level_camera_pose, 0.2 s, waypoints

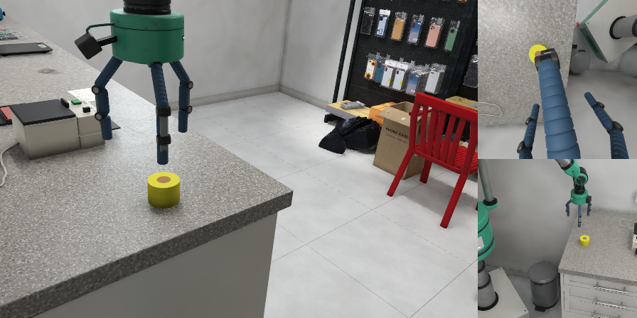R -120 273 584, 0 100 -1, 99 0 -11, 128. Camera 422, 3 45 89, 100 -7 0
R470568396500600499599500489128

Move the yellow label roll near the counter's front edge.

R471575407500600500599500489128
